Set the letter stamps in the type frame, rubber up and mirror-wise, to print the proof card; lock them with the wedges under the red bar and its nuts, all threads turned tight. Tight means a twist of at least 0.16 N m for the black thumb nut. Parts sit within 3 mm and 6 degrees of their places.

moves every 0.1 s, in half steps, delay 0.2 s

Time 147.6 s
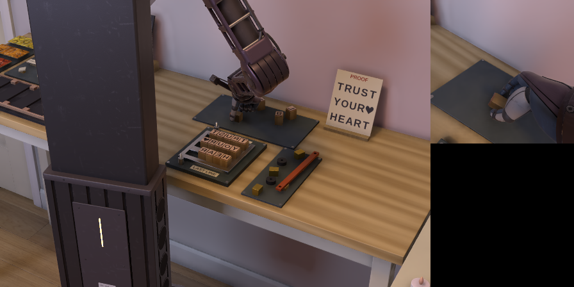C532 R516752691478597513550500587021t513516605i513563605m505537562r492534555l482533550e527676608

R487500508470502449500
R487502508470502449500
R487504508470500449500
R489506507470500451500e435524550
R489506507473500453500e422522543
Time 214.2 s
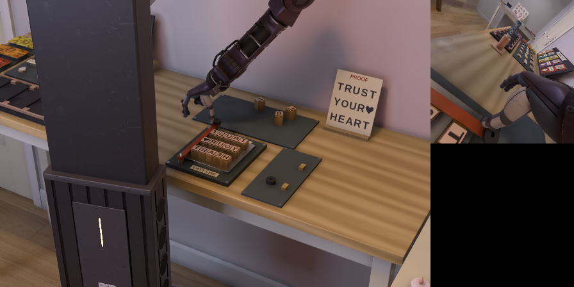C532 R489745677500600500415500552069t520498604i520579605m505580605r492534555l482533550e548647658

R523502511t489499500
R524502501t489495499
R523500489t491492498
R516500480t494489498
R505500475t499489498
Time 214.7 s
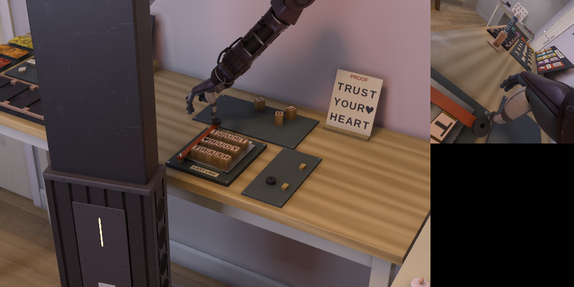C532 R493745681500600500415500552058t513508606i520579605m505580605r492534555l482533550e549647657

R495500474t502492499
R488500479t505495500
R482500482t507498501
R477500491t509500501
R474498499t510504501
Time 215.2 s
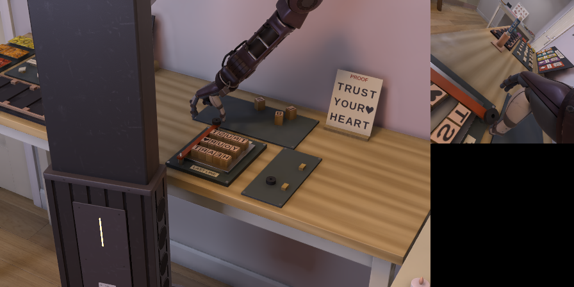C532 R495745676500600500415500552072t504495603i520579605m505580605r492534555l482533550e551647653

R475498509t508507501
R480498518t504508501
R489500525t500507501
R499500526t497506501
R509500523t494504501
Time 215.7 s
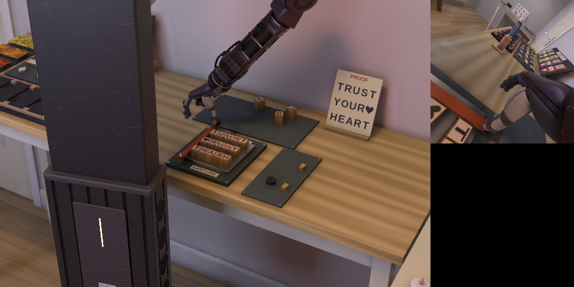C532 R490745676500600500415500552071t518496604i520579605m505580605r492534555l482533550e548648657

R516500518t491502501
R523500509t490499500
R526502499t491495499
R523502489t493492499
R516500480t497489499
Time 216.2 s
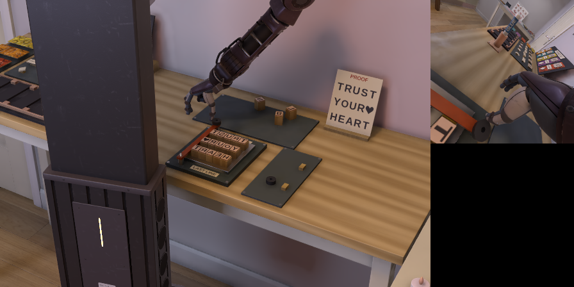C532 R492745681500600500415500552059t515508606i520579605m505580605r492534555l482533550e548647657

R505500477t501489499
R497500476t503490499
R494500483t506493499
Rt508497500
Rt508500500
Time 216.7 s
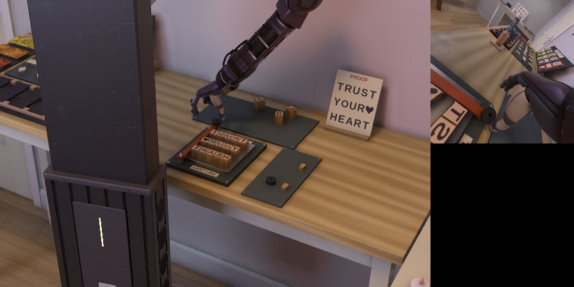C532 R496746677500600500415500552070t505497604i520579605m505580605r492534555l482533550e551647652

R498498498t507503501
R498498498t504504501
R491500495t503505501
R483502490t501506501
R475502493t501506501
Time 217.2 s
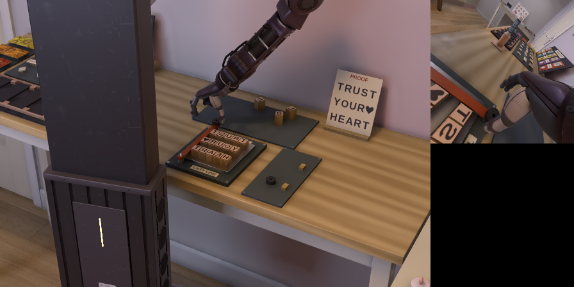C532 R495746676500600500415500552073t514494604i520579605m505580605r492534555l482533550e551647652

R474500501t500507501e489502523
R477500513t500508501e487500528
R482500518t498508501e488500521
R491498523e492500515
R501498524t495505500
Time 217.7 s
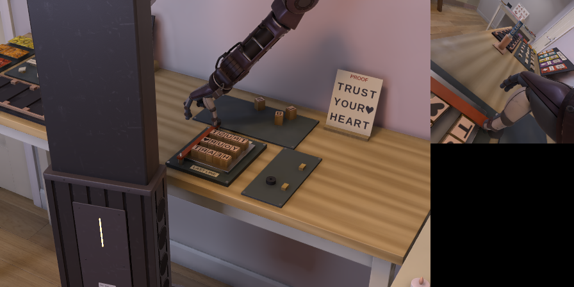C532 R490746675500600500415500552070t516497604i520579605m505580605r492534555l482533550e548648656

R511500523t494502500
R518500518t493499499
R521500508t495497499
R522500498t497494499
R519500488t498492500
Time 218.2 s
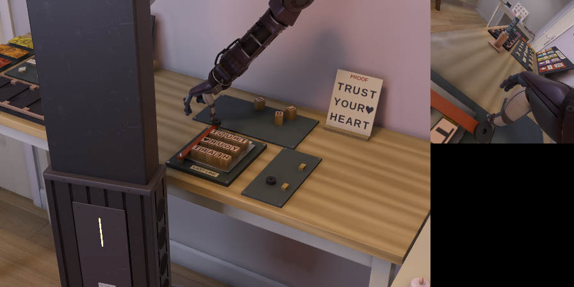C532 R491746680500600500415500552061t513506605i520579605m505580605r492534555l482533550e548647658

R514500480t500490500
R505500475t502490500
R497500474t504490499
R489500473t508490499
R481500476t511493499
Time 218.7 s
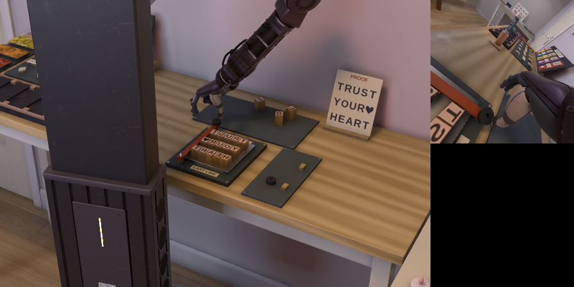C532 R495746678500600500415500552063t505503605i520579605m505580605r492534555l482533550e550647653

R474500485t513497500
R471500495t510502501
Rt506504501
Rt502505501
R498500500t497505501
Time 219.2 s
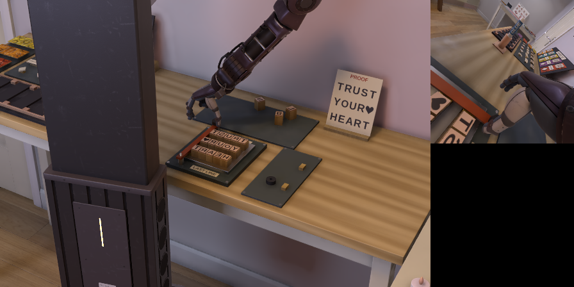C532 R492746674500600500415500552075t516492603i520579605m505580605r492534555l482533550e549648654

Rt495504501
R498498498
R493496489t495502500
R492494481t496502500
R504494481
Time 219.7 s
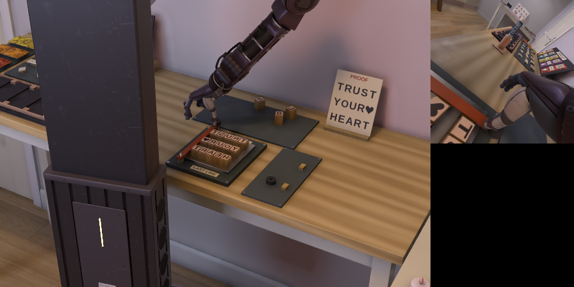C532 R491746674500600500415500552069t516498605i520579605m505580605r492534555l482533550e549648655

R517496490t500501500
R524500499t501500500
R525502505t501505500i500495500m500494500
R521502508500496500500t500511500i500489500m500488500
R517504506500490500500t500511500i500489500m500488500
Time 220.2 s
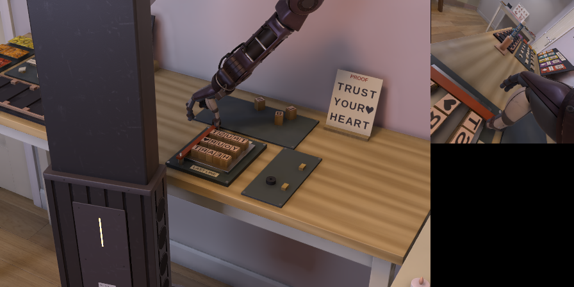C532 R493745671500600500415500552067t512500605i520579605m505580605r492534555l482533550e551647651

R514504502500476500500t500511500i500489500m500488500
R514502498500460498500t500501500i500501500m500500499
R512498501500444498500t500503500i500501500m500501500r500500499l500500499
R508498501500434500500t500512498i500494499m500495499r500500497l500500498
R506500501500430500500t500515498i499491499m500491499
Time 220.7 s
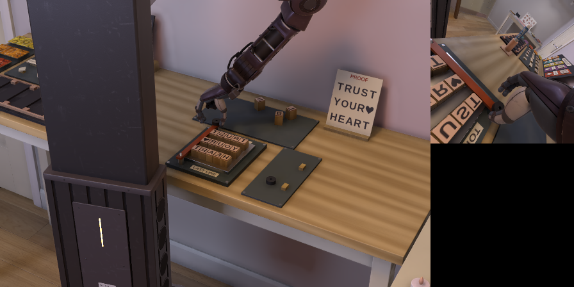C532 R499746672500600500407500537042t513511605i520566606m505565605r492534555l482533550e552646649

R506500499500430500500t499502500i500496500m500496500r500500502l500499501
R504498500500434500500t499500500i500501500m500502500r500500502
R500498500500438500500t498496501m500502501l500500502e482504532
R500500500498454498500r500500501
R500500498498470498500t500498500
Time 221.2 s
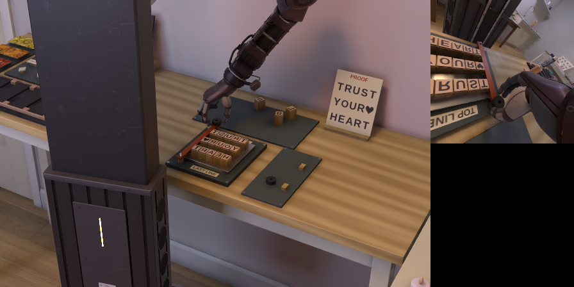C532 R501746672500600501403500475031t513518604i520562605m505562605r492534555l482533549e549646658

R500498498500486500500
Ri500499500
hold
R496500500
Rt500505500i500496500m500495500
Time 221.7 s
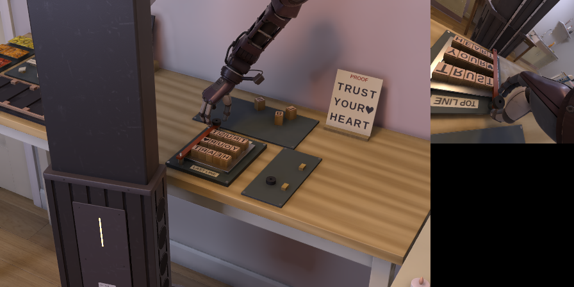C532 R502746672500600500412500452034t513516604i520563605m505563605r492534556l482533550e546646662

hold
Ri500496500m500495500
Rt500504500i500496500m500495500
Rt500504500i500496500m500495500
Ri500496500m500495500
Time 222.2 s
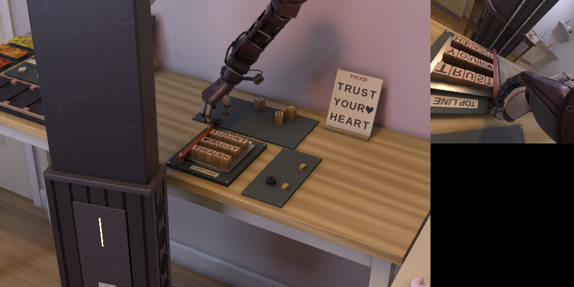C532 R501746672500600500412500452026t513520604i520559605m505558605r492534556l482533550e546646662

Rt500499500i500496500m500500499
Ri500496500m500500499
Rt500501500i500500501m500498499
Rt501511498i499497499m500493499r500500499l500500499
Rt502519494i499493497m499490496r500500497l500500498
Rt502519494i499491497m499489496l501500498
Rt501519494i499491497m499488495l501500498
R498500500500502500500t501519494r500500498l501500498
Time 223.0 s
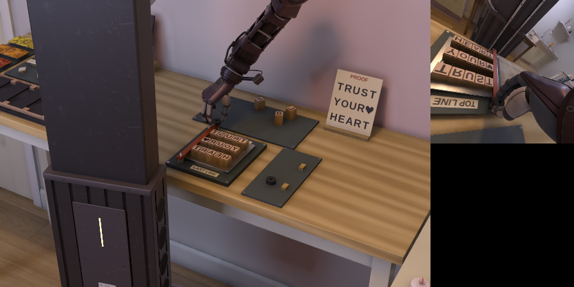C532 R501746672500600500412500452018t513523604i520553605m506554606r492534554l482533549e546646662

R498500500500504500500r500500498
R498498500500506500500t502520493r500500498l500500498
R498498500500510500500t502521493m500488495r500500498l500500498
R498500500500516498500i498491497m500487495r500500498
R498500500500522498500t502524491i498490496m499486494r500500498l500500498
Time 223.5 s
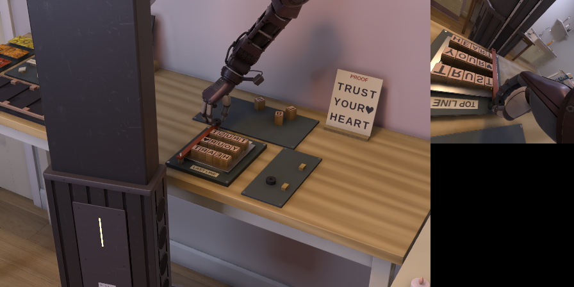C532 R501746672500600500411500455017t513524604i520553605m505554605r492534551l483533546e547646661

R498498500500526500500t503526490i498489496m499485493r500501498
R498500500500532500500l500501499
R498500500500534500500l500501499
R498498500500534500500t505526490m499484493r499501499
R498500500500532500500
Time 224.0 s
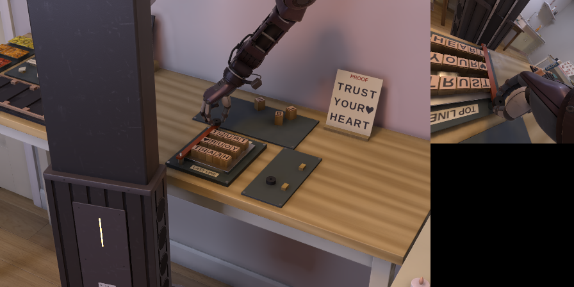C532 R501746672500600500403500477017t511524604i520552605m506554605r492535548l482534544e549646657

R498500500500532500500
R498498502500534500500
R498500502502534500500t508526490r500501499l500501499
R498500502502534500500
R498498502500532500500
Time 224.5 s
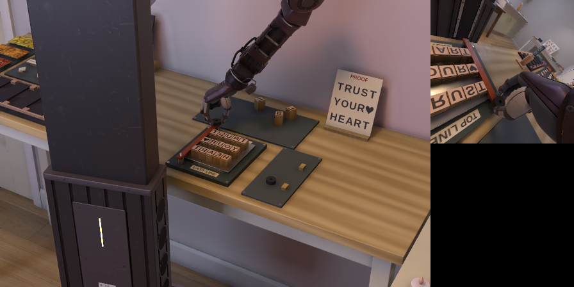C532 R501746672500600500400500507016t509524604i520552605m505554605r491535547l482534543e551646652

R498498502500534500500
R498500502500534500500
R498500502500534500500t509526489m499484492
R498498502500534500500
R500500502500534500500
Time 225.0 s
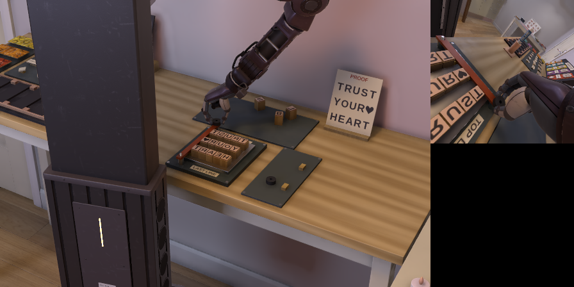C532 R501746672500600500407500537016t509524604i520552605m505554605r491536547l482535542e553646647

R500500502500532498500t511526489
R498498502500524498500
R498498502500516500500
R500500502500514500500
R500500502500512500500t512525490i497489496m499483492
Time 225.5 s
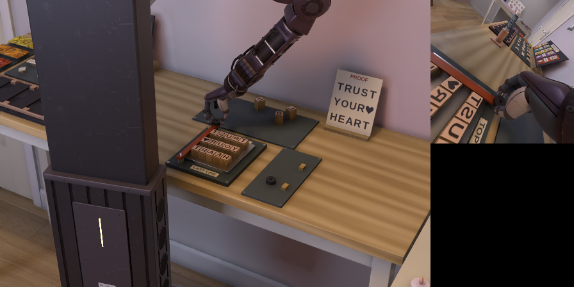C532 R501746672500600500419500559016t509525604i521552605m505554605r491536547l482535542e554647643

R498498502500512500500
R498498502500512500500
Rt513526489
hold
hold
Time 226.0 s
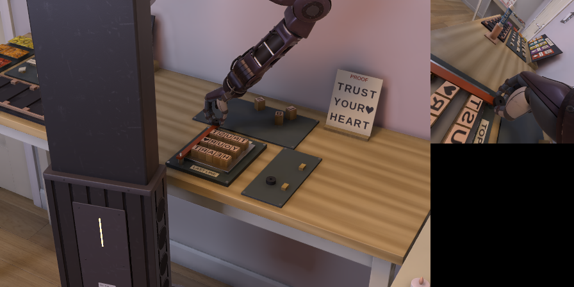C532 R501746672500600500426500567015t509525604i521552605m502553605r491536547l482535542e554648641

hold
hold
hold
hold
hold
